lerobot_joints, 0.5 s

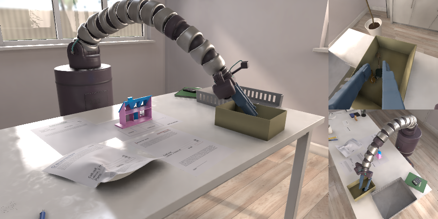R joints -27 24 8 12 -152 -9 -47, 821 320 57, 51 40 -77, 58 -81 -3, 42. Torso joints 113. Camera 1324 -534 381, -73 60 -31, 64 77 0
{"j1.pos": -26.7, "j2.pos": 23.6, "j3.pos": 7.8, "j4.pos": 12.1, "j5.pos": -151.6, "j6.pos": -8.9, "j7.pos": -46.6, "grip.pos": 36, "t1.pos": 113.1}

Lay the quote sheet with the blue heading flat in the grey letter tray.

{"j1.pos": -26.4, "j2.pos": 18.2, "j3.pos": 11.6, "j4.pos": 16.8, "j5.pos": -147.8, "j6.pos": -6.1, "j7.pos": -60.2, "grip.pos": 48, "t1.pos": 113.1}
